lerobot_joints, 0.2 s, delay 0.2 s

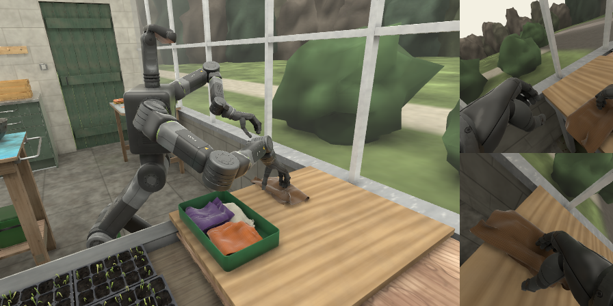R joints 62 43 -75 103 51 -64 36, 486 -143 813, -14 -5 -99, 90 42 -15, 85, tips 15 -3 125, 21 97 125, 4 96 126, -12 97 122, -27 97 106. L joints 116 39 -126 136 -156 70 -45, 450 91 982, 35 -31 -88, -94 -17 -31, 30, tips 15 -24 124, 21 -70 126, 5 -69 125, -13 -70 122, -27 -72 109. Torso joints 283. Base. Camera 203 -1178 1379, 9 93 -36, 99 -11 -4
{"right_j1.pos": 62.1, "right_j2.pos": 43.2, "right_j3.pos": -74.9, "right_j4.pos": 102.7, "right_j5.pos": 51.3, "right_j6.pos": -64.1, "right_j7.pos": 35.9, "right_grip.pos": 88, "right_thumb_x.pos": 15.1, "right_thumb_y.pos": -3.4, "right_thumb_z.pos": 124.6, "right_index_x.pos": 20.7, "right_index_y.pos": 96.6, "right_index_z.pos": 125.4, "right_middle_x.pos": 3.5, "right_middle_y.pos": 96.3, "right_middle_z.pos": 125.7, "right_ring_x.pos": -12.2, "right_ring_y.pos": 97.3, "right_ring_z.pos": 121.8, "right_little_x.pos": -27.5, "right_little_y.pos": 97.3, "right_little_z.pos": 106.0, "left_j1.pos": 116.3, "left_j2.pos": 39.0, "left_j3.pos": -126.4, "left_j4.pos": 136.3, "left_j5.pos": -156.5, "left_j6.pos": 70.0, "left_j7.pos": -45.2, "left_grip.pos": 32, "left_thumb_x.pos": 15.0, "left_thumb_y.pos": -24.0, "left_thumb_z.pos": 124.4, "left_index_x.pos": 21.0, "left_index_y.pos": -69.7, "left_index_z.pos": 125.5, "left_middle_x.pos": 4.5, "left_middle_y.pos": -69.3, "left_middle_z.pos": 125.3, "left_ring_x.pos": -12.5, "left_ring_y.pos": -69.9, "left_ring_z.pos": 121.9, "left_little_x.pos": -27.5, "left_little_y.pos": -71.6, "left_little_z.pos": 108.8, "t1.pos": 283.1, "forward.pos": 0.0, "left.pos": 0.0, "turn_left.pos": 0.0}

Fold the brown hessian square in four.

{"right_j1.pos": 61.7, "right_j2.pos": 43.0, "right_j3.pos": -75.0, "right_j4.pos": 102.2, "right_j5.pos": 50.9, "right_j6.pos": -63.7, "right_j7.pos": 35.8, "right_grip.pos": 88, "right_thumb_x.pos": 15.2, "right_thumb_y.pos": -3.3, "right_thumb_z.pos": 124.6, "right_index_x.pos": 20.6, "right_index_y.pos": 96.8, "right_index_z.pos": 125.4, "right_middle_x.pos": 3.6, "right_middle_y.pos": 96.5, "right_middle_z.pos": 125.7, "right_ring_x.pos": -12.1, "right_ring_y.pos": 97.5, "right_ring_z.pos": 121.8, "right_little_x.pos": -27.4, "right_little_y.pos": 97.5, "right_little_z.pos": 106.1, "left_j1.pos": 116.3, "left_j2.pos": 39.0, "left_j3.pos": -126.4, "left_j4.pos": 136.3, "left_j5.pos": -156.5, "left_j6.pos": 70.0, "left_j7.pos": -45.2, "left_grip.pos": 32, "left_thumb_x.pos": 15.1, "left_thumb_y.pos": -23.3, "left_thumb_z.pos": 124.0, "left_index_x.pos": 21.0, "left_index_y.pos": -69.5, "left_index_z.pos": 125.8, "left_middle_x.pos": 4.6, "left_middle_y.pos": -69.3, "left_middle_z.pos": 125.3, "left_ring_x.pos": -12.5, "left_ring_y.pos": -70.0, "left_ring_z.pos": 122.0, "left_little_x.pos": -27.4, "left_little_y.pos": -71.7, "left_little_z.pos": 108.8, "t1.pos": 283.1, "forward.pos": 0.0, "left.pos": 0.0, "turn_left.pos": 0.0}
